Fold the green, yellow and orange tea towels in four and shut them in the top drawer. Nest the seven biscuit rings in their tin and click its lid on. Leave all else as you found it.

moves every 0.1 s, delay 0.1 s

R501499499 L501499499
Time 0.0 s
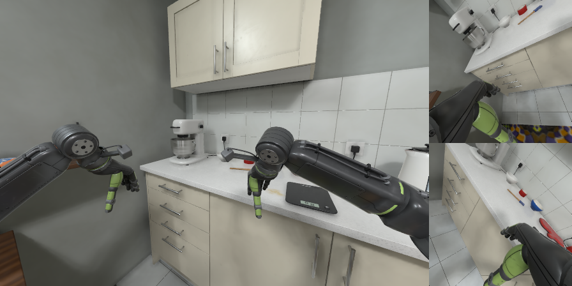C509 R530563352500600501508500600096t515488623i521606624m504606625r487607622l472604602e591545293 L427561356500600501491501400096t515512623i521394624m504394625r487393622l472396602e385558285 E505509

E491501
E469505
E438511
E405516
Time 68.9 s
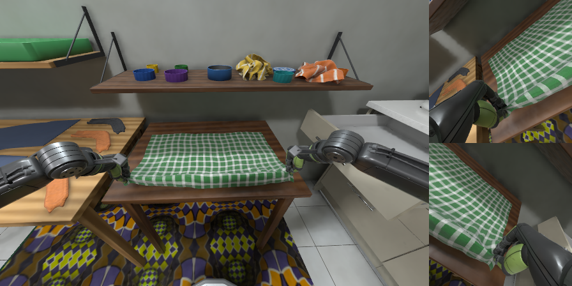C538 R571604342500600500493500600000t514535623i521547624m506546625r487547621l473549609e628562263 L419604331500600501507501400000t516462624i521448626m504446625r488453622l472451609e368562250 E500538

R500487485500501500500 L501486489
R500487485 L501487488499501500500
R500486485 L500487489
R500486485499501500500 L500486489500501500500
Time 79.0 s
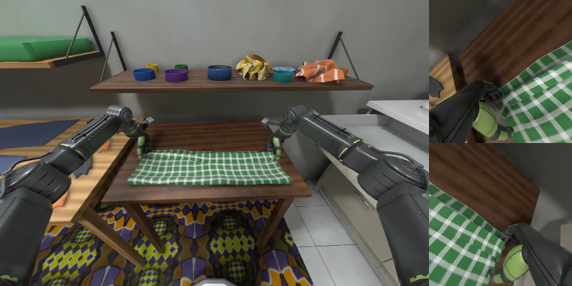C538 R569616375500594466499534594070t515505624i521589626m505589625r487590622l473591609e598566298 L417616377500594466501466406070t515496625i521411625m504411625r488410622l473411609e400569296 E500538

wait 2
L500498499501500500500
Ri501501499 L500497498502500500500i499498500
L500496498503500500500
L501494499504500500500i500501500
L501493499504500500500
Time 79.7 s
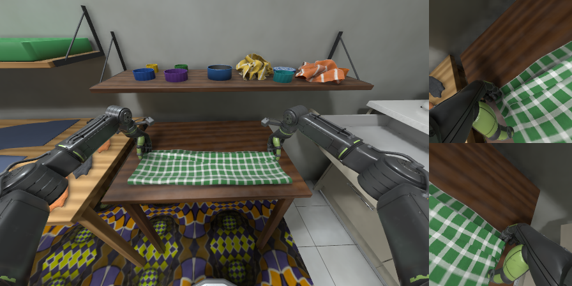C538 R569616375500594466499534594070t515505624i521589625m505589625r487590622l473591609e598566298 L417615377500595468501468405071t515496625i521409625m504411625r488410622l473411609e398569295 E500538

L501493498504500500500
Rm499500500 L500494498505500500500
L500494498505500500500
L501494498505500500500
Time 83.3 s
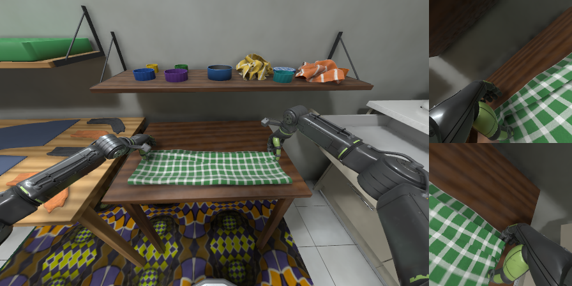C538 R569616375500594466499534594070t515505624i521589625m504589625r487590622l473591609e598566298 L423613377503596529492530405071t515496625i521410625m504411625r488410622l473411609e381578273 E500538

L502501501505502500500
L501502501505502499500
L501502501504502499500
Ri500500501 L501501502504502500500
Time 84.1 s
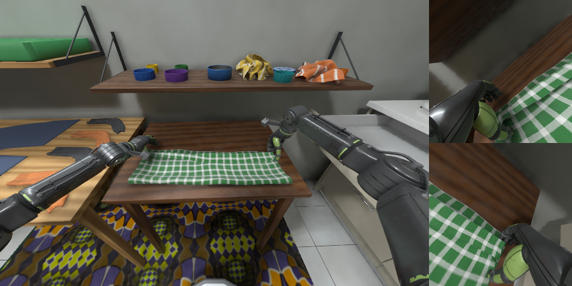C538 R569616375500594466499534594070t515505624i521589626m504589625r487590622l473591609e598566298 L425615381507591541487541410071t515496625i521410625m504411625r488410622l473411609e381581272 E500538

L503500513
L503500512
L504500512e508499511
L507499512e508498511
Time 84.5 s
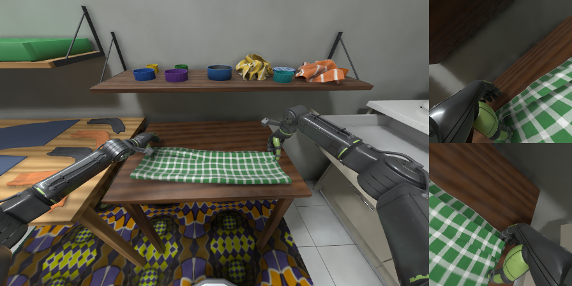C538 R569616375500594466499534594070t515505624i521589626m504589625r487590622l473591609e598566298 L426615386506591541487542410071t515496625i521410625m504411625r488410622l473411609e384582276 E500538

L509499511
Ri500501499 L510498509
L510497508
L511497507
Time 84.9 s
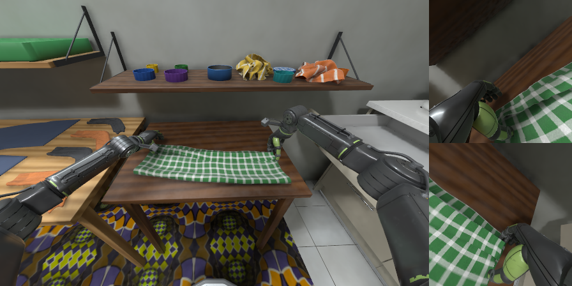C538 R569616375500594466499534594070t515505624i521589626m504589625r487590622l473591609e598566298 L429615391506591541487541410071t515496625i521410625m504411625r488410622l473411609e388582281 E500538

L512497505
L513497502
L513498500
L513499499
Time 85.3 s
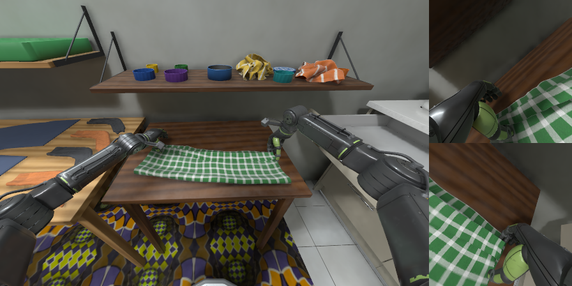C538 R569616375500594466499534594070t515505624i521589625m504589625r487590622l473591609e598566298 L434614394506591541487542410071t515496625i521410625m504411625r488410622l473411609e391583284 E500538

L514499499
Ri501501501 L515499499
L513499499
L512498499
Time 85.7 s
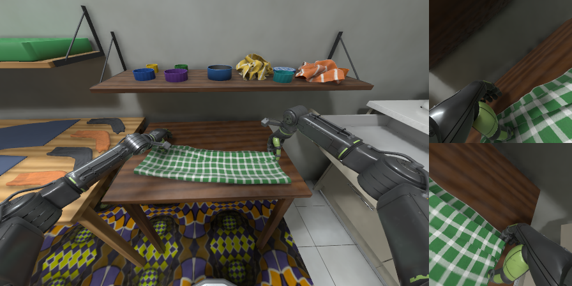C538 R569616375500594466499534594070t515505624i521589625m504589625r487590622l473591609e598566298 L440614394506591541487542410071t515496625i521410625m504411625r488410622l473411609e394584286 E500538

Ri500501500 L511498499
L509499500
L507499500
L504499499
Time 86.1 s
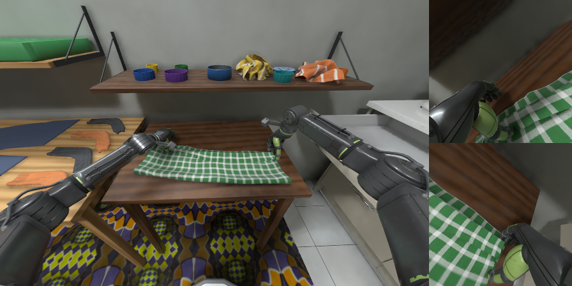C538 R569616375500594466499534594070t515505624i521589626m504589625r487590622l473591609e598566298 L445614394506591541487542410071t515496625i521410625m504411625r488410622l473411609e396585287 E500538

hold
hold
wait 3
L500498498
Ri500501499
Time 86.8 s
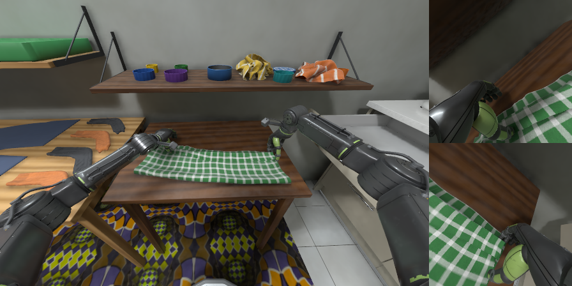C538 R569616375500594466499534594070t515505624i521589626m504589625r487590622l473591609e598566298 L446614394506591541487542410071t515496625i521410625m504411625r488410622l473411609e396586288 E500538

hold
hold
hold
R500492499501500500500t500505500i500496500m500495500r500496500l500496501 L499493499499500500500t500496500i500505500m500505500r500505500l500502500
R501485500502500500500t501509500i500494501m500498500r500493500l500494501 L498487498497500500500
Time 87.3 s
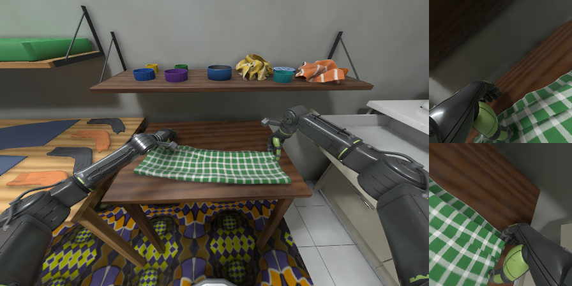C538 R569616375500594466499534594070t515505624i521589625m504589625r487590622l473591609e598566298 L446614393506591541487542410071t515496625i521410625m504411625r488410622l473411609e396586287 E500538

R502477500504500500500t500504500i500496501m500496500r500496500l500497500 L497479497496501500500t500496500i500504500
R502474497505500500500t500510500i500493500m500497500r500494500l500495500 L496476493494501501500t500496500i500503500m500501500r500506500l499503499
R501477489506500500500t500498500i500499500m500498500r500501500l500501500 L491479485493500501500t501489500i500506500m500503500r500506500
R501485479506500500500t500497500i500501500e523496482 L486487477492499501500t500498500i500502500m500501500r500505500l499503498
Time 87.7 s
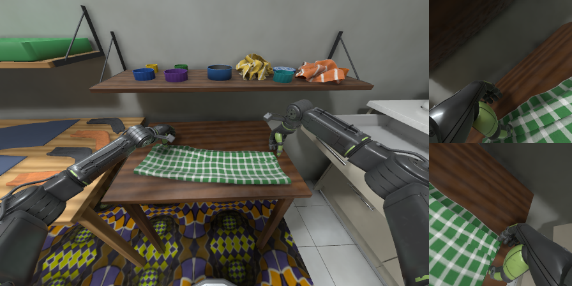C538 R569610375500595470499530595059t515511624i521584626m504585625r488584622l473586609e601563296 L445608392506593537486538408062t515492625i521415625m504415625r488415622l474416611e395581288 E500538

R501492473506500500500e525498479 L483493473493499501500t500502500i500498500r500496500l499495499
R500495471506500500500e525500476 L482496471493499501500m500499500r500495500l500496500
R499497471505500501500 L482499471493499501500e482490484
R499498471505500501500 L483498472493500501500l500498500
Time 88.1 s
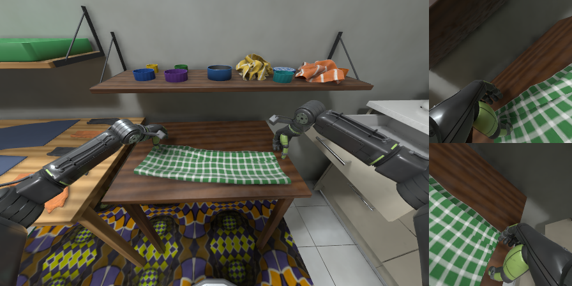C538 R570604366500598480500520598059t515510624i521584626m504584625r487585622l473587609e612562287 L438603381504597526487526404058t515489625i521416625m504416625r488416622l472415609e388576283 E500538

R500497472505500500500 L483497472493500501500
R500497472505500500500 L483498471493499501500
R500497471505500500500 L482498471493499501500
R500498471505500500500 L482499471493499501500
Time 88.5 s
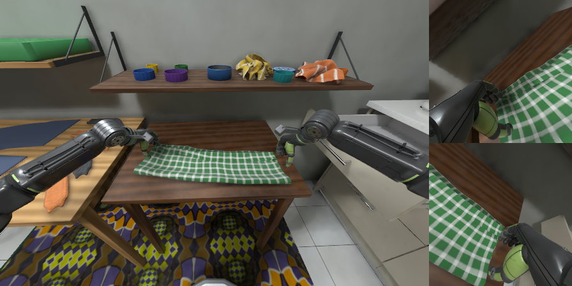C538 R570603355500599487500513599060t515509624i521584626m504584625r487585622l473587609e620563277 L431603370502598517487517402059t515490625i521416625m504416625r488415622l472413609e380572276 E500538

R500501473505500500500 L483502472493500501500
R500506476505499500500 L484507474493500501500
R500513482504499500500 L486513479494500500500
R499518488502500501500 L489517484495500500500
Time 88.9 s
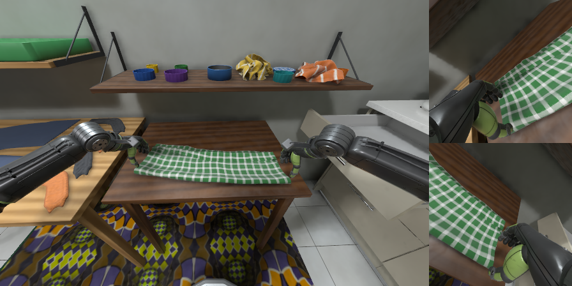C538 R570604343500600497499503600060t515509624i521584626m504584625r487585622l473587609e626563267 L423605357501600506488506401059t515490625i521416625m504416625r488415622l472413609e375570267 E500538

R499517492501500501500 L492517489
R500512495501500500500 L494513492498500500500
R500506497 L497507495
R500501498
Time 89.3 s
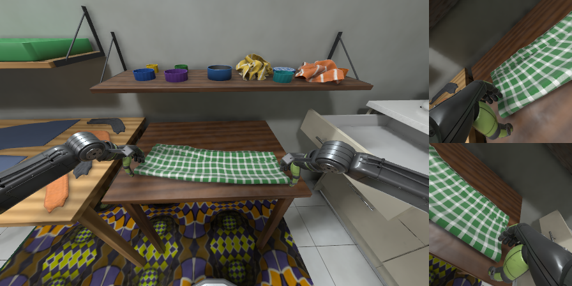C538 R570611340500600499499501600060t515509624i521584626m504584625r487585622l473587609e627565263 L419612351501600501488501401059t515490625i521416625m504416625r488415622l472413609e373570263 E500538

hold
hold
R500500500501500500500 L500499500
R500502500502500500500 L500501499
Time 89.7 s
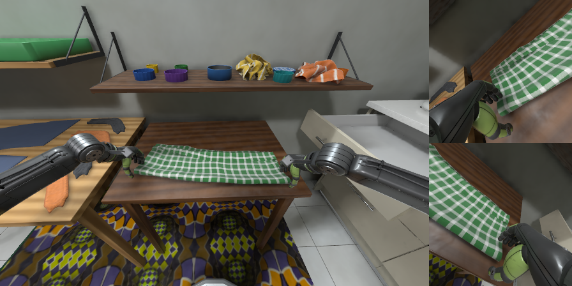C538 R570612339500600499499501600060t515509624i521584626m504584625r487585622l473587609e627565263 L419612351501600500488500401059t515490625i521416625m504416625r488415622l472413609e373570262 E500538

R500503499503500500500 L500503499
R500504498504500500500 L500504499500499501500
R500505498504500500500 L500504499
R500505499504500500500 L501505499
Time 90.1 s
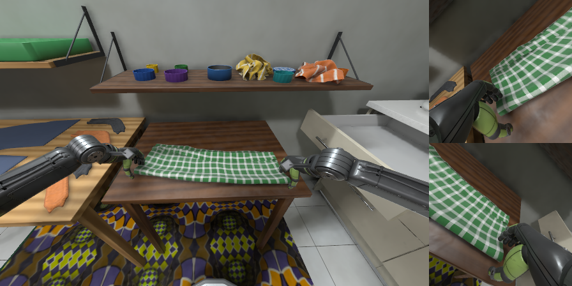C538 R570614339500600504499496600060t515509624i521584626m504584625r487585622l473587609e628566262 L418614351500600500489500401059t515490625i521416625m504416625r488415622l472413609e373570262 E500538

R500505499504500500500 L501505499
R500505499504500500500 L501505499501500500500
R499505499504500500500 L501504500
R499504498504500500500 L500504500
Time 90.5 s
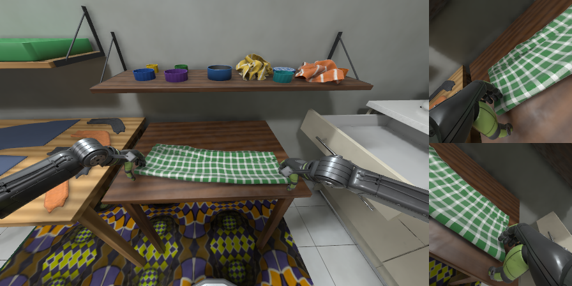C538 R570616339500600510499490600060t515509624i521584626m504584625r487585622l473587609e629567260 L419617351500600501489501401059t515490625i521416625m504416625r488415622l472413609e373571262 E500538

R500503499503500500500 L500503499
R500502499502500500500 L500502499
R500501499
hold
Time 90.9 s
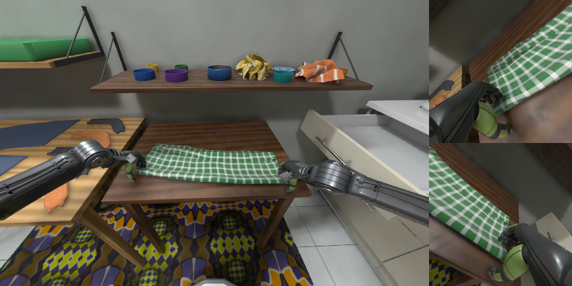C538 R569618339500599514499486599060t515509624i521584626m504584625r487585622l473587609e629567259 L419618351500600501489501401059t515490625i521416625m504416625r488415622l472413609e373572262 E500538

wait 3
L500500499
L500501499
L500502499
L500502500
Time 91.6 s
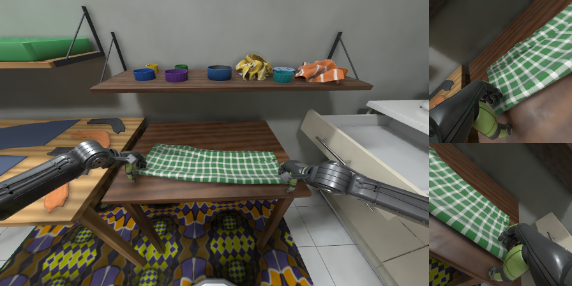C538 R569618339500599514499486599060t515509624i521584626m504584625r487585622l473587609e629567259 L419618351500600501489501401059t515490625i521416625m504416625r488415622l472413609e373572262 E500538

L500502500
L500502499
R500499500 L500502499
Lm500498501
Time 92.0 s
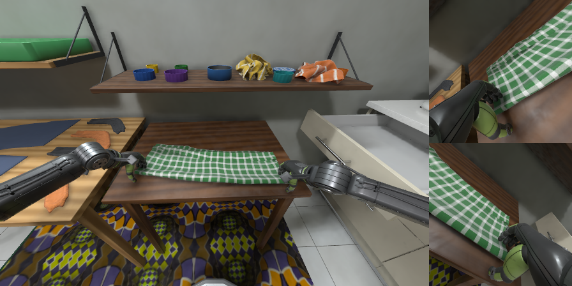C538 R569618339500599514499486599060t515509624i521584626m504584625r487585622l473587609e629567259 L419619351500600502489502401059t515490625i521416625m504417625r488415622l472413609e373572262 E500538

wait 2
Rt500505500i500495500m500495500r500495500l500496500 L500502499t500496500i500505501m500504501r500505500l500505500
Li500505500m500505500
Rt500505500i500495500m500495500r500495500l500497500 Lt500496500i500505500m500505500r500505500l500505500
Rt500504500i500495500m500495500r500495500l500497500 Lt500496500i500505500m500505500r500505500l500505500
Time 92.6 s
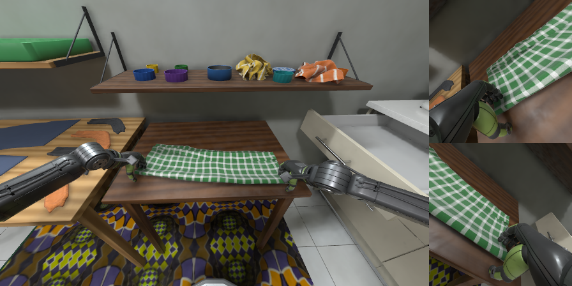C538 R569618340500599514499486599053t515513624i521580626m504580625r487581622l473583610e629567259 L419619351500600502489502401054t515488625i521419626m504419625r488419622l473417609e373572262 E500538

Rt500504500i500495500m500495500r500495500l500497500 Lt500496500i500505500m500504500r500505500l500505500
Rt500504500i500495500m500495500r500495500l500497500 Lt500496500i500505500m500504501r500505500l500505500
Rt500504500i500494500m500495500r500494500l500497500 Lt500496500i500506500m500504501r500505500l500505500
Rt500504500i500494500m500495500r500494500l500497500 Lt500496500i500506500m500505501r500505500l500505500
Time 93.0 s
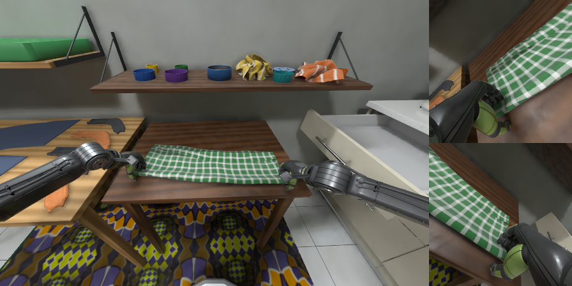C538 R569618340500599514499486599042t515517624i521574626m504574625r488575622l473580610e629567259 L419619351500600502489502401045t515483625i521423626m504424625r488425622l473423609e373572262 E500538

Rt500504500i500494500m500495500r500494500l500497500 Lt500495500i500506500m500505500r500505500l500505500
Rt500504500i500494500m500495500r500494500l500497500 Lt500495500i500506500m500505500r500505500l500505500
Rt500504500i500494500m500495500r500494500l500497500 Lt500495500i500506500m500505500r500505500l500505500
Rt500504500i500494500m500495500r500494500l500497500 Lt499495500i500507500m500505500r500505500l500505500
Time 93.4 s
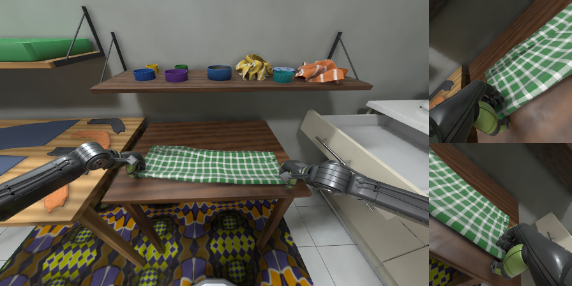C538 R569618340500599514499486599032t515522624i521568626m504569625r488569622l473576610e629567259 L419619351500600502489502401035t515479625i521429626m504429625r488431622l473429609e373572262 E500538

Rt500505500i500494500m500495500r500494500l500496500 Lt499495499i500507499m500505500r500505500l500505500
Rt500505500i500494500m500495500r500494500l500496500 Lt500494499i500507499m500505500r500505500l500505500
Rt500505500i500494500m500495500r500494500l500496500 Lt500495500i500507500m500504501r500505500l500505500
Rt499505500i500494500m500495500r500494500l500495500 Li500505500m500504500r500505500l500505500
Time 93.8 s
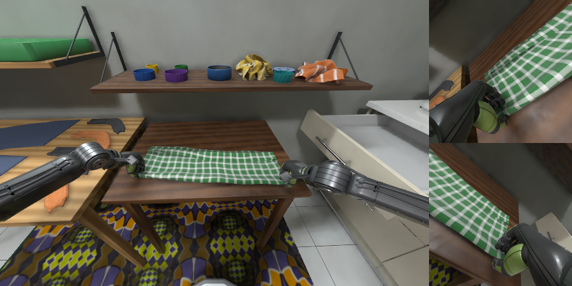C538 R569618340500599514499486599020t515527625i521560626m504563625r488561622l473572610e629567259 L419619351500600502489502401022t515473624i521436626m504436625r488437622l473435609e373572262 E500538

Rt499505500i500493500m500495500r500494499l500495500 Lt500496500i500506500m500505500r500505500l500505500
Rt500505500i500493499m500495500r500494499l500495500 Lt500494500i500508499m500505500r500505500l500505500
Rt500505500i500493498m500495500r500494500l500494500 Lt500493499i500508499m500505500r500506500l500505500
Rt500505500m500495500r500495500l500494500 Lt500492499i500504499m500505500r500506500l500505500
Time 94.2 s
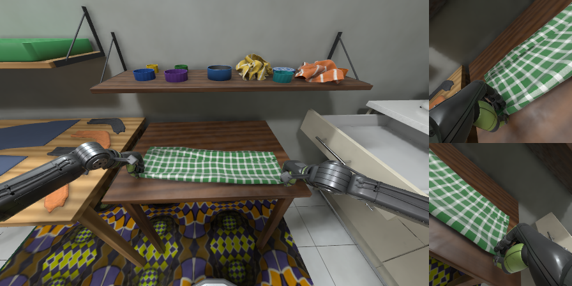C538 R569618340500599514499486599005t515533625i521551626m504555625r487553621l472565610e629567259 L419619351500600502489502401014t515470625i521441627m504441625r488444622l473442609e373572262 E500538

Rt500506500m500495500r500496500l500494500 Lt500497499m500506499r500506500l500505500
Rt500507499m500494499l500494500 Lt501496499i500501499m500501499r500503500
Rt500508499l500494500 Lt502484495i499508497m500503498
Rt501511497i499497499l500491500 Lt503473490i499514495m500505497
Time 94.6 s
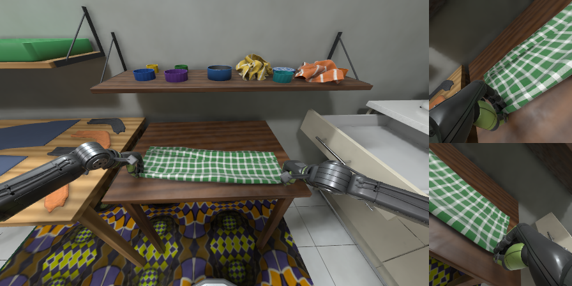C538 R569618340500599514499486599000t515536626i522549625m503551626r487547622l472558610e629567259 L419619351500600502489502401008t515468625i521445625m504445625r488451622l473448609e373572262 E500538

Rt502523491i498490496m501493496 Lt504467485i499517493m500508497
Rt504534484i498483492m502490494l501496499
Rt505537482i498481491m502489494 Ll500501500
Li493513494m501506497r500501500
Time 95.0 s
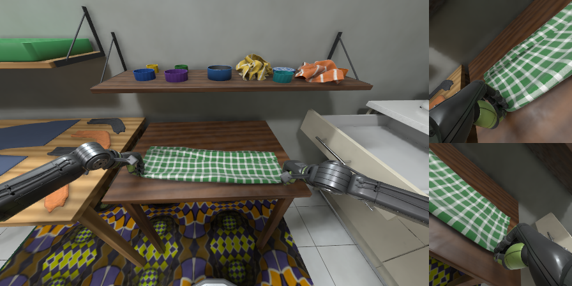C538 R569618340500599514499486599000t515537625i520550625m504551626r487547622l472549610e629567259 L419620351500600501489501401000t515458622i527450624m504448624r488451622l473449609e373572262 E500538

Lt504475488m501507497l500502500
Li493514494
Lr500501500
R500500500 Li495516493
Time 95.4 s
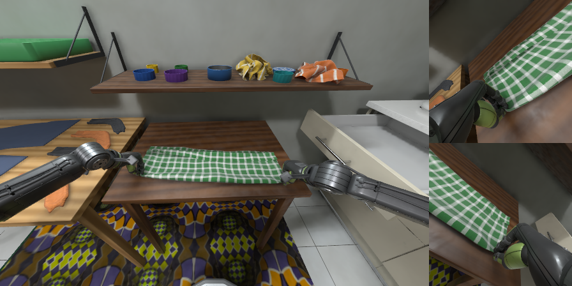C538 R569618340500599514499486599000t516538625i521550626m507551627r487547622l473549609e629567259 L419619351500600501489501401000t514456622i524449625m505447624r488452622l473451609e373572262 E500538

Lt505475487i495517492m500508496
hold
Li497518492
hold
hold
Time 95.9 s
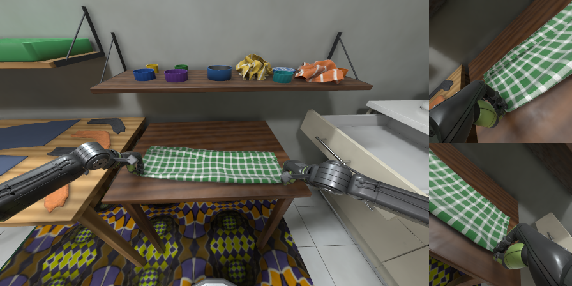C538 R569618340500599514499486599000t516538625i521550626m507551627r487547622l473549609e629567259 L419619351500600502489502401000t513457622i524449625m504447625r488452622l473451609e373572262 E500538

Lt506474487m501509496
hold
hold
hold
Li496518492
hold
hold
hold
Lt506473486i498519491
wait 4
R500496500 L499498499
R500492500 L499494499
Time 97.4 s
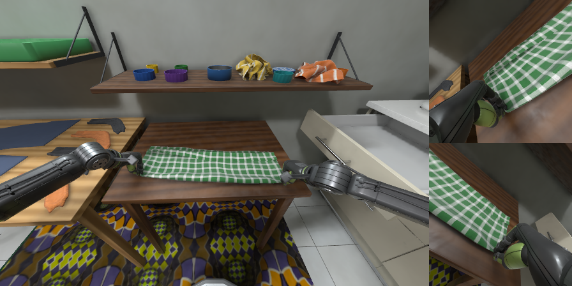C538 R569618340500599514499486599000t516538625i521550626m507551627r487547622l473549609e629567259 L419619351500600501489501401000t512457622i521449626m504448625r488452622l473451609e373572262 E500538

R500489500t504530484 L499491500
R500489499 L500489500
R500489499 L500489499
R500490500 L500490499
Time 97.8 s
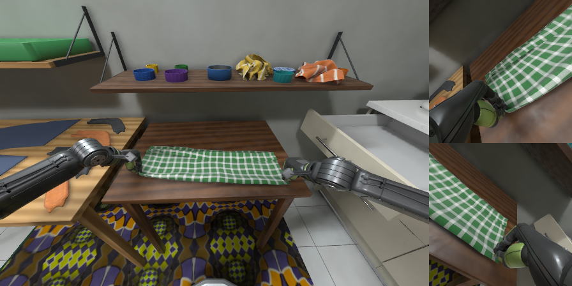C538 R569614339500599514499486599000t515544624i522549625m507549625r487547622l473549609e629566258 L419616351500600501489501401000t512456622i521449626m504448625r488453622l473451609e373571262 E500538

L500493500
hold
R500499499t502515493i498492496m498497497r500504500l500504500
hold
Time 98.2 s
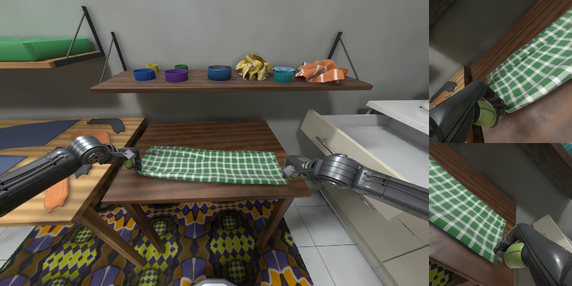C538 R569612340500599514499486599000t515544624i522549625m506549625r487547622l473549609e629566258 L419614351500600501489501401000t512456622i521449626m504448625r488453622l473451609e373571262 E500538

Rt503519492i498489495m499496497
Rt504522489i499486494m500495497
R500498504t503515493i501492497m499500499r500505501l499504501
R499497509498500500500t501492499i502510500m499511501r499515501l498514502e496499510
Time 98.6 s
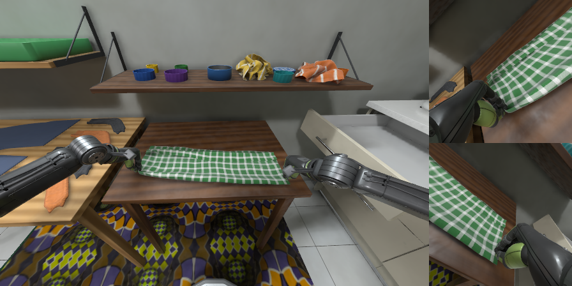C538 R569612340500599514499486599000t514545623i520552626m504550625r487551622l472553609e629566258 L419614351500600501489501401000t512456622i521449626m504448625r488453622l473451609e373571263 E500538

R497494516496500500500t501476501i502527502m499529503r500525501l498522501e493499518
R496492522495500500500t500469502i501525501m499523501r500524499l501522500e490498524
R495492526495500500500t500476501i500517499m500513499r501514499
R495491529494500500500t500488500i499507498m501507498l502508499
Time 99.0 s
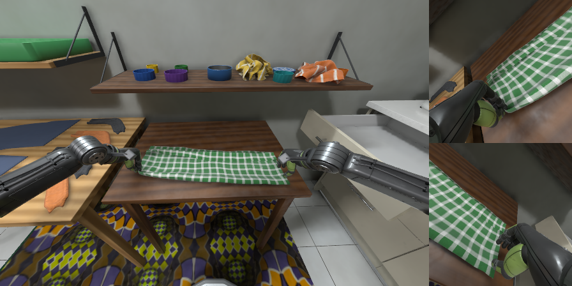C538 R568609347500600508499492600040t514520624i522576627m503574626r487577622l471577610e626565265 L419614351500600501489501401000t512456622i521449626m504448625r488453622l473451609e373571262 E500538

R495492530494500500500m501505500
R494494530493500500500
R494497530493501500500m500501500
R494499531493501500500t500501500
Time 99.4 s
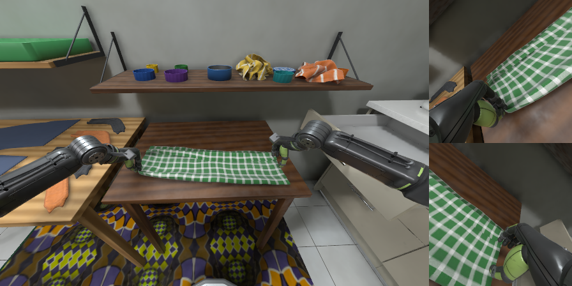C538 R566607360500600497499503600052t514513624i521580625m504580626r488579622l473582610e619565278 L419614351500600501489501401000t512456622i521449626m504448625r488453622l473451609e373571262 E500538

R494500530493501500500i500499500
R493501530493501500500
R493503530494501499500
R494504529494500499500
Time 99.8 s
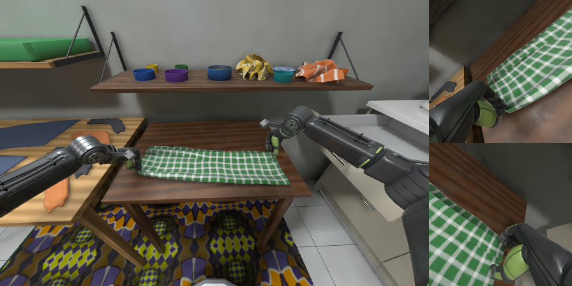C538 R563608373499599486501514599051t515514624i521580625m504580625r488579622l473582610e608565291 L419614351500600501489501401000t512456622i521449626m504448625r488453622l473451609e373571262 E500538

R496510521495500500500
R498517511e486502510
R500519503500501500500
R501515499
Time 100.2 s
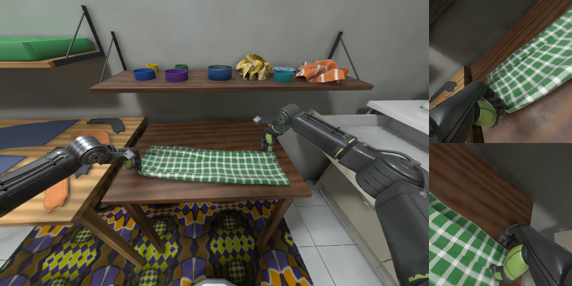C538 R561613381500598479501521598051t515514624i521580625m504580625r488579622l473582610e597565298 L419614351500600501489501401000t512456622i521449626m504448625r488453622l473451609e373571262 E500538

R501509498
hold
hold
R500499497
